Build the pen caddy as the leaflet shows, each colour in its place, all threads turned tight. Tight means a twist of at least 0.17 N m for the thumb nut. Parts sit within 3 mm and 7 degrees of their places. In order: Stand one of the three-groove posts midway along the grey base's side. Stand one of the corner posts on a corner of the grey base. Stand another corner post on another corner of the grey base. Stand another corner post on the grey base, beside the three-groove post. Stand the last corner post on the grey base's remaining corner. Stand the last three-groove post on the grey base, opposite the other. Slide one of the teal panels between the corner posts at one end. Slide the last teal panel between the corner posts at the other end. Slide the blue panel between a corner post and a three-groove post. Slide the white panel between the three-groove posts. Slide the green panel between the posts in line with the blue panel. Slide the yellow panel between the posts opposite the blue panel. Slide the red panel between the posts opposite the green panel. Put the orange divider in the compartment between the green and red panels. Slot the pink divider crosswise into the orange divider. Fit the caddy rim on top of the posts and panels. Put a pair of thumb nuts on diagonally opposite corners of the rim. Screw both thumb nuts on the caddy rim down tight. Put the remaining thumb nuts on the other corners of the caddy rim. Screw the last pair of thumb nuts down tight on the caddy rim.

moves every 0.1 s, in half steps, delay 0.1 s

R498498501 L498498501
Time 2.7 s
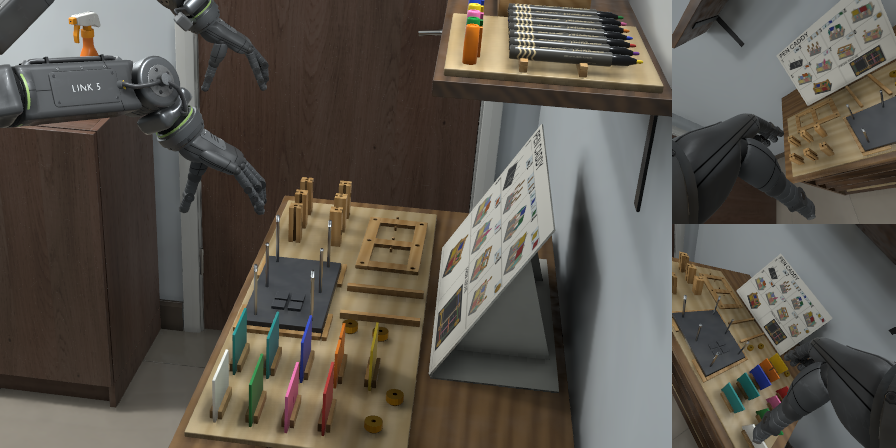C526 R468649566500600500598500521080t513490603i518589604m503590605r489590602l476588586e391597507 L462641670500600500402500479081t513510603i518411604m503410605r489410602l476412586e380597714

hold
Li501500500r500509501l500502501
Lm501500500r500536496l502520506
Li502500500m502500500r502553473l505545497
Lr502543457l506551473
Lr502520462l503531461
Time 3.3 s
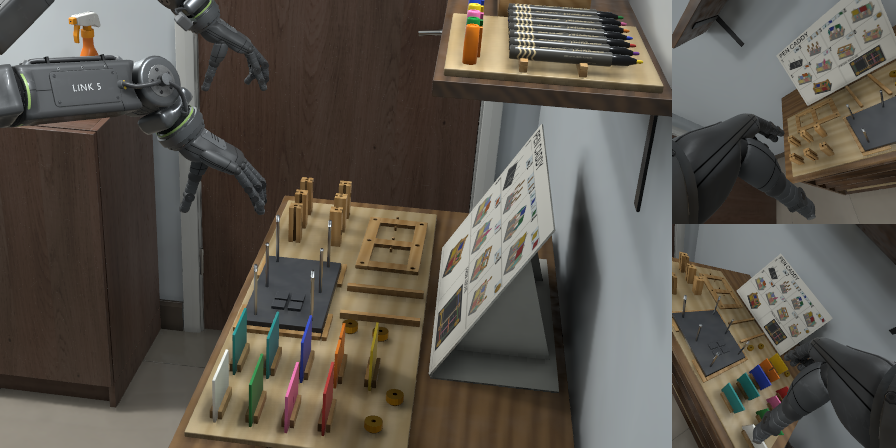C526 R468649566500600500598500521080t513490603i518589604m503590605r489590602l476588586e391597507 L463641670500600500402500479081t513510603i519411604m504410605r489447596l478435591e380597713

Lr501503481l502510471
Ll500500487
Lr500499496l501500495
hold
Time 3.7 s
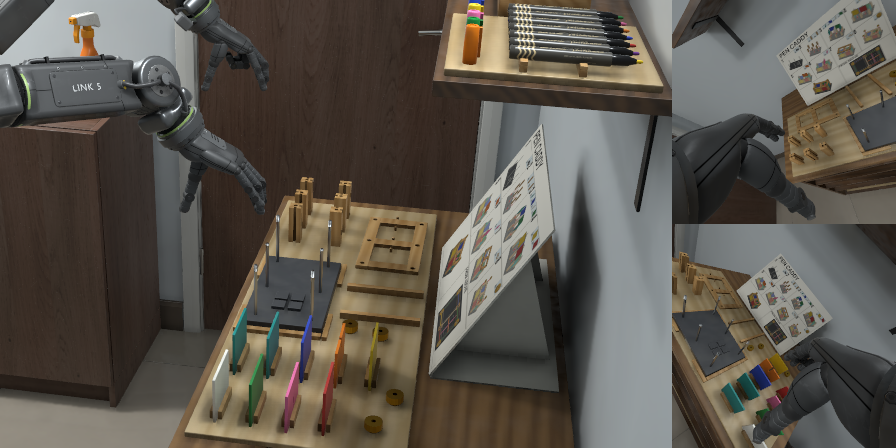C526 R468649566500600500598500521080t513490603i518589604m503590605r489590602l476588586e391597507 L463641670500600500402500479081t513511603i520411604m505410605r492467558l482468553e380597713

Ri501500500r500491501l500498501 Lr500500498
Rm501500500r500464495l502480506
Ri502500500m502500500r502447473l505455497
Rr502457456l506449473
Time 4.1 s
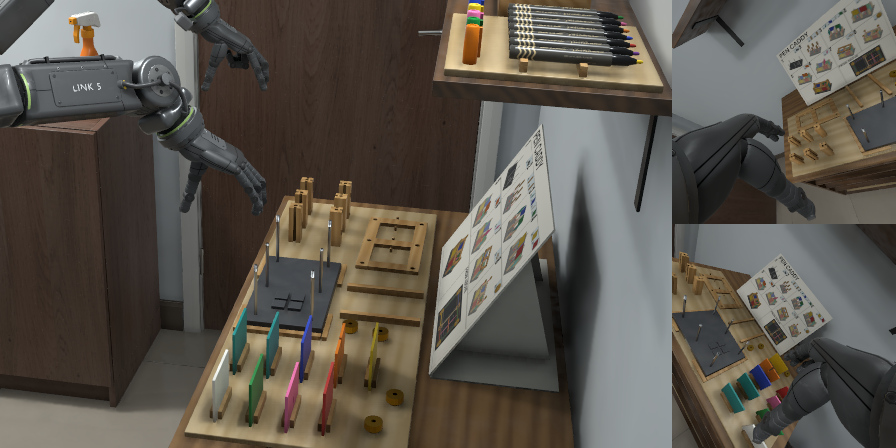C526 R468649566500600500598500521080t513490603i518589604m504590605r489576603l477582589e391597507 L463641670500600500402500479081t513511603i520411604m505410605r492466556l482467550e380597713

Rl503469461
Rr501497482l502490471
Rl500500487
Rr500501496l501500495
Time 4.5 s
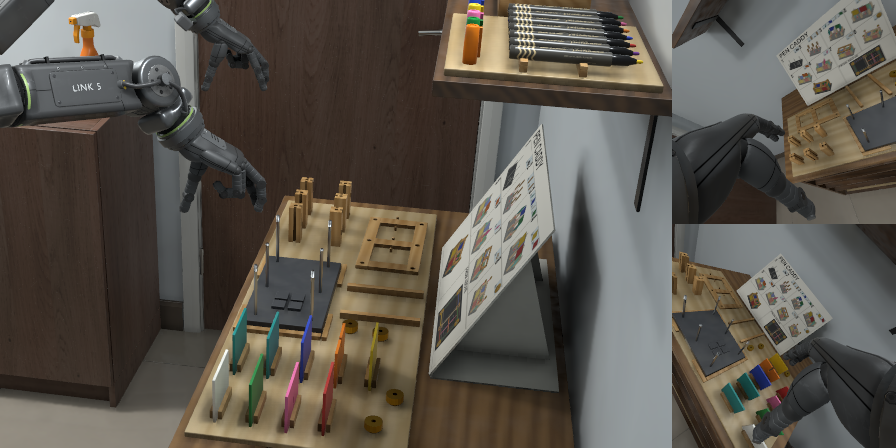C526 R468649566500600500598500521080t513489603i520589604m505590605r491533560l482533555e391597507 L463641670500600500402500479081t513511603i520411604m505410605r492466556l482467550e380597713

R496494502 L496494502
R496482502r500500498e503482501 L496482502e502484499
R496464500r500500499e503464501 L496464502e502466499
R497446499e501448502 L496446500e502450499
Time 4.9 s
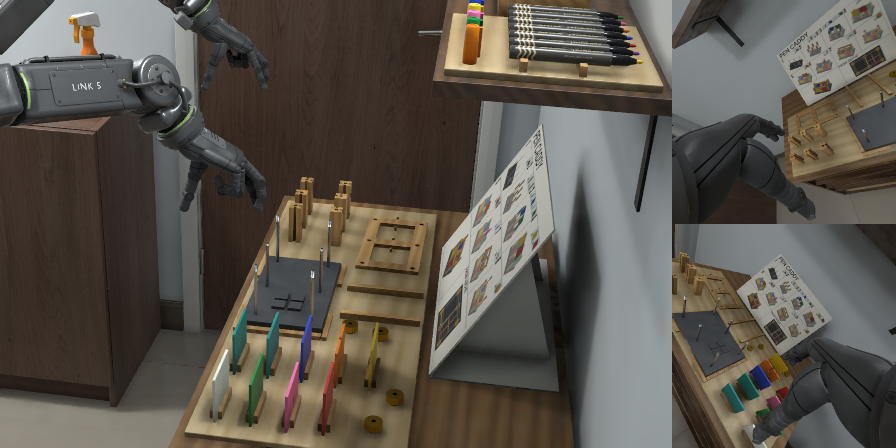C526 R468648566500600500598500521080t513489603i520589604m505590605r492534556l482533550e391597507 L463640670500600500402500479081t513511603i520411604m505410605r492466556l482467550e380597714

R497432499e501442502 L496434500e501444497
R498432501e502442504 L497434499e501444497
R496438502e502444504 L498440501e502446499
R498446501e503446501 L498446501e502448499
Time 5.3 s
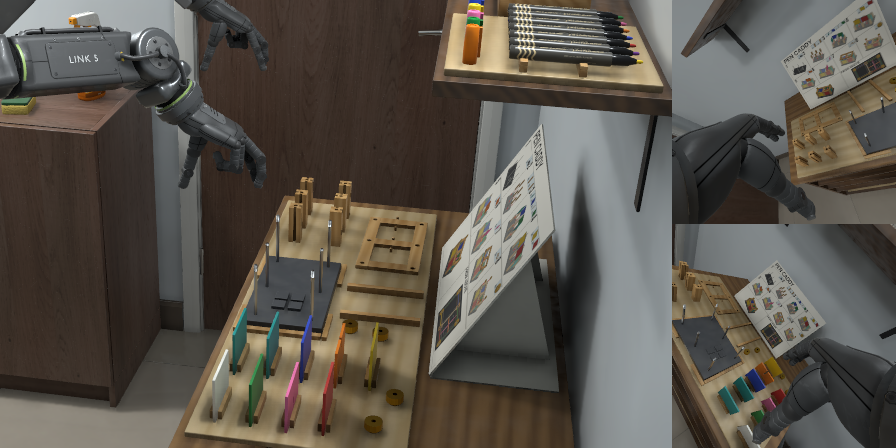C526 R467639566500600500598500521080t513489603i520589604m505590605r492534556l482533550e391588507 L462631670500600500402500479081t513511603i520411604m505410605r492466556l482467550e380588713

R498446501e503446501 L498446501e502448499
R498448501e503446501 L498446501e502448499
R496456502e504448500 L498456501e503450501
R496472500e504462500 L496472502e503464501
